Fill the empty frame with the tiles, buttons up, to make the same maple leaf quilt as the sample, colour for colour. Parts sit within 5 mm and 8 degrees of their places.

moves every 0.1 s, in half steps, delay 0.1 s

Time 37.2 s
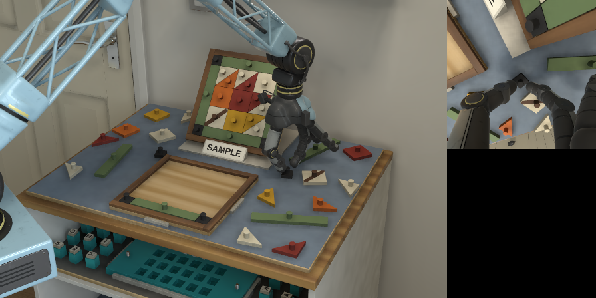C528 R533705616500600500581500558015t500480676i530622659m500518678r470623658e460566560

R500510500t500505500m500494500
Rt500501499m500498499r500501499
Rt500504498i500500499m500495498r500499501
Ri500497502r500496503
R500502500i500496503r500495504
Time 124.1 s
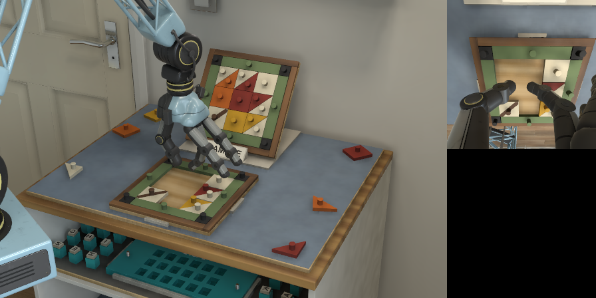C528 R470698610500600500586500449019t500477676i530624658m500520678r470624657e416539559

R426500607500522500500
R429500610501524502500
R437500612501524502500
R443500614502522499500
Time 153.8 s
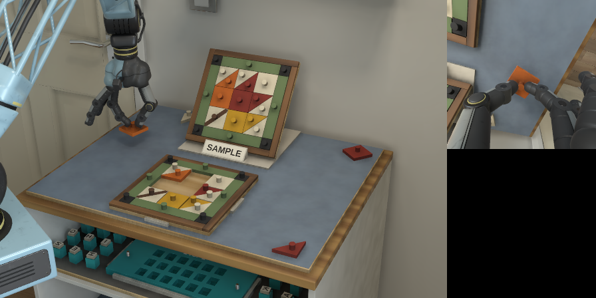C528 R437695658500600500402500520010t500482676i530608669m500515678r470609669e435554569

R550500380500486500500
R550502380498486501500
R550502380498486501500
R550504380498486501500
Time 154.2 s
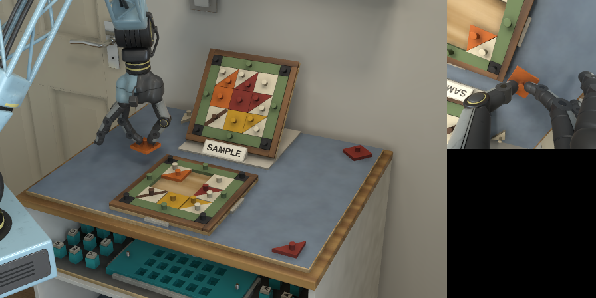C528 R447696633500600501400500510010t500482676i530608669m500515678r470609669e438546552

R549504381497486499500
R542506395497488499500
R535506413498490501500
R527506439498494501500
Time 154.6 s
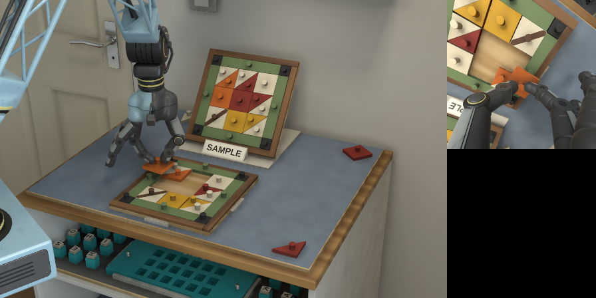C528 R456696610500600500400500500010t500482676i530608669m500515678r470609669e439540537

R518504459498496501500
R507502481
hold
R500500500
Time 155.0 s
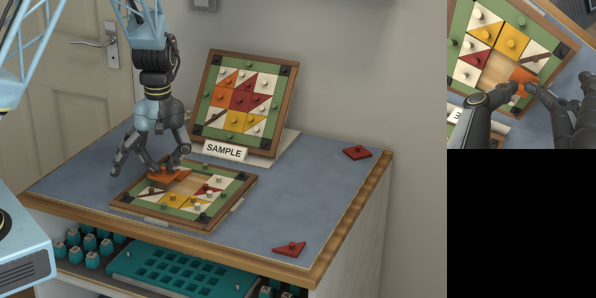C528 R459697603499600500400499498010t500482676i530608669m500515678r470609669e439539531

hold
R500502500
R502514499499498498500
R504526500500496500500
R503530501
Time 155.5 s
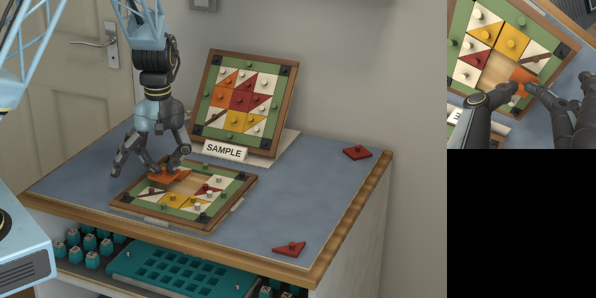C528 R459699603500600500400500497010t500482676i530608669m500515678r470609669e441540533

R500526500
R494516501
R492508502
R496506502
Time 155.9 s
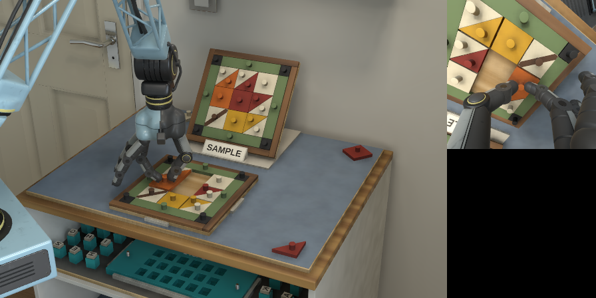C528 R459704603499600500400499496009t500482676i530608669m500515678r470609669e443542535

R498506501
hold
hold
R500500500
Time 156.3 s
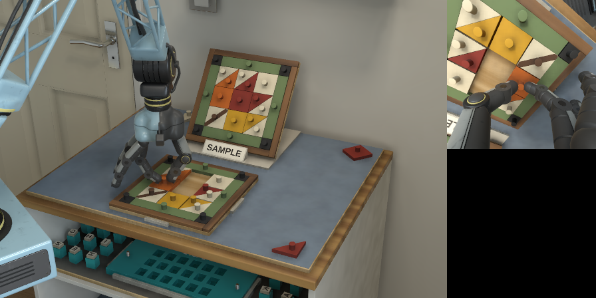C528 R459704603500600500400500496009t500482676i530608669m500514678r470609669e443542536

hold
hold
hold
R500500500
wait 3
Rt500503499i500500501m500497499
R498502501t500501500i500500501m500499500
R498504501t500499500i500499500m500501500
Ri500499500
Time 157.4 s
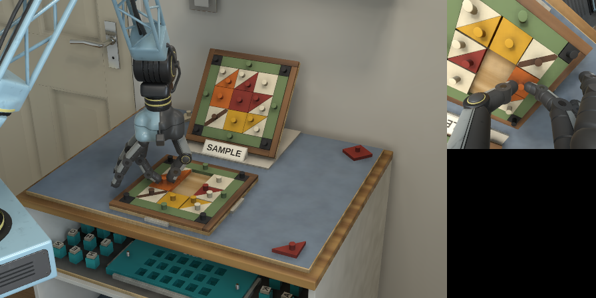C528 R459704603500600500400500496010t500482676i530609669m500515678r470609669e443542535

Rt500498500m500501500
Rm500502500
Rt500495500m500504500
Rt500494500m500505500
Rm500505500
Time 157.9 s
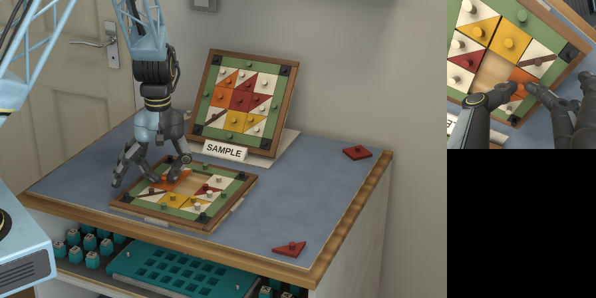C528 R459704603500600500400500496014t500479675i530608669m500517678r470609669e443542536

R500502500t500495501m500505500
Rt500496501
Rt500496501
Rt500499500i500517488m500501500r500516488
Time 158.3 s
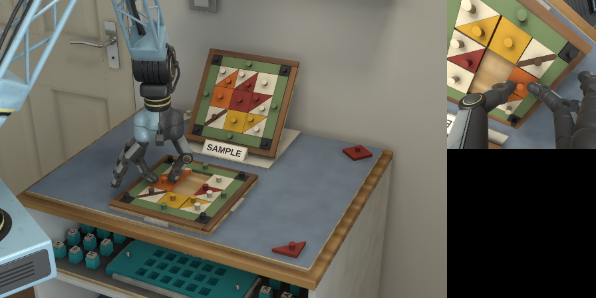C528 R459704603500600500400500496022t500476675i530608669m500521678r470609669e443542536

Rt500502500i500513491m500495499r500512491
R502498499i500505497r500505497
R502486499i500494505r500495504
R500474500t500503499i500492506m500497499r500492506
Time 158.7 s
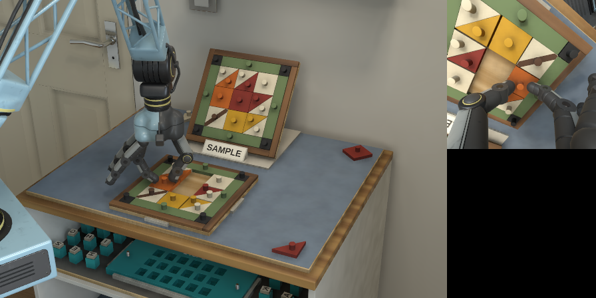C528 R459704603500600500400500496019t500477675i530620661m500519677r470620661e443542536

R499466503t500500501i500508494m500503501r500507494
R498468510502502499500
R495482527502506499500t500499501
R489494549500510500500
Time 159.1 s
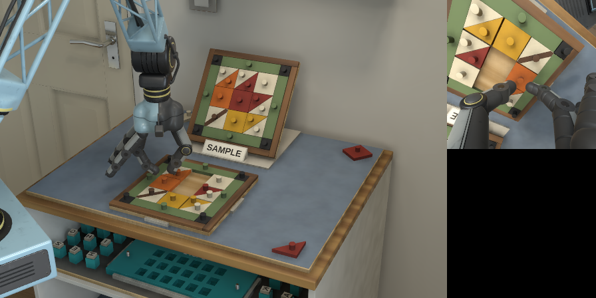C528 R459698604500600500400500496018t500478676i530621660m500519677r470621660e440540532

R482500581501514502500r500501499
R480500604503518501500
R477500618504522498500
R478500625504522498500
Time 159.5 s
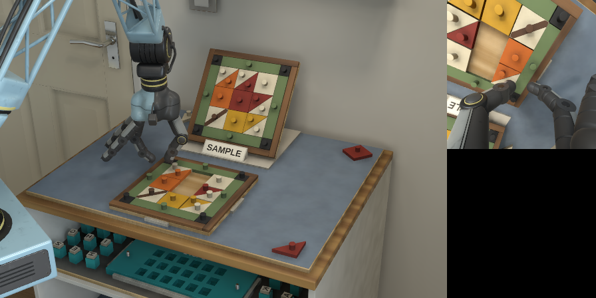C528 R455697622500600501400500508019t500477676i530623659m500520678r470625657e441544545

R481500626506522499500
R485500626506522499500
R490500626505522497500
R492498627505522497500
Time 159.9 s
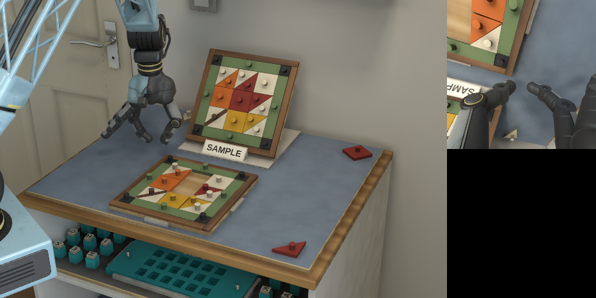C528 R452698647501600504403500524019t500477676i530623659m500520678r470625657e440552561

R499500626505522497500
R505500625506524499500
R510502627505524497500
R518502626505520497500
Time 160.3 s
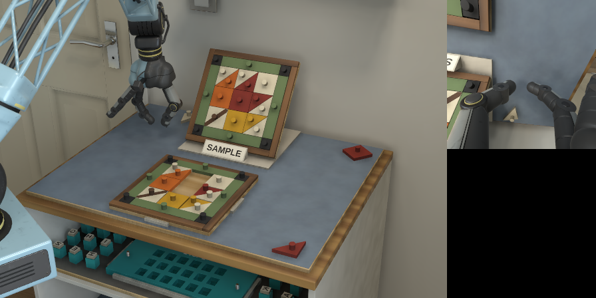C528 R451698670502600505407500538019t500477676i530623659m500520678r470625657e439560574

R534504621504514498500
R548506610504510498500
R565506578
R569504545
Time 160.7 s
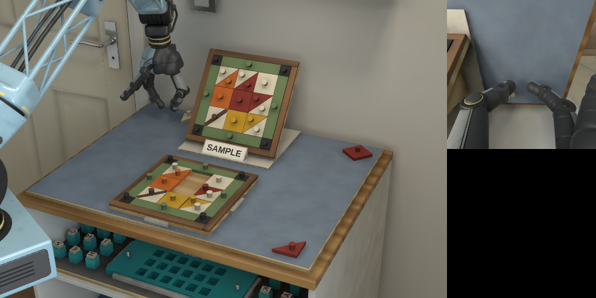C528 R458699698504600506413500549019t500477676i530623659m500520678r470625657e440579592

R559502514
R541502499
R520502495
hold
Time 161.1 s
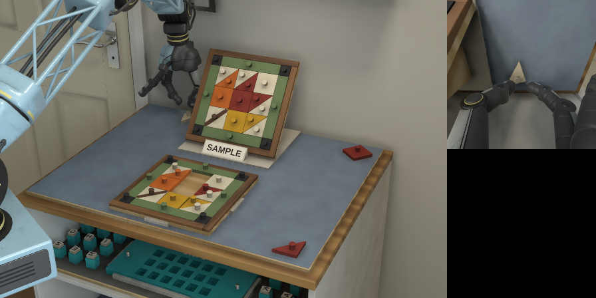C528 R468700701504600507413500549020t500477676i530623659m500520678r470625657e443583592

R500500500
hold
hold
R502502499
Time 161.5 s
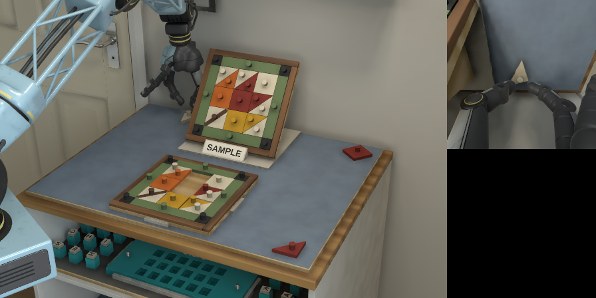C528 R469700701504600508413500549020t500477676i530623659m500520678r470625657e443583592

R502516499
R504532500t500502500m500499500
R502538499t500505500m500496500
R500532500t500505500
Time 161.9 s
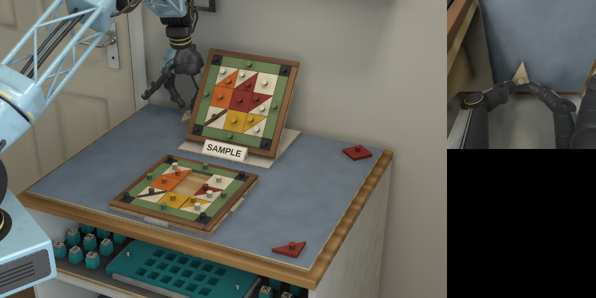C528 R470703701504600508413500549019t500478676i530623659m500520678r470625657e444585593

R499518498t500505500m500496500
R500510500t500505500m500496500
Rt500501500m500496501
Rm500495500
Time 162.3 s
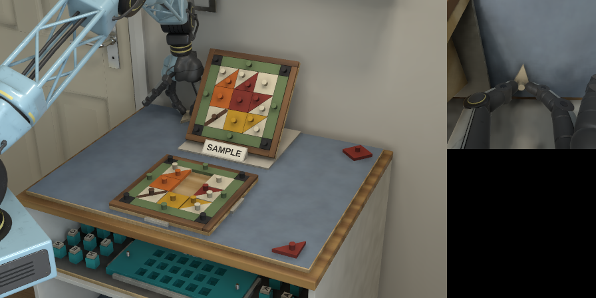C528 R470707701504600508413500549012t500482677i530623659m500517678r470625657e445587594

Rm500494500
R502504499m500494499
R504494498
R502482499t500504499m500497499
R498464501t500506498i500499500m500494498r500497503
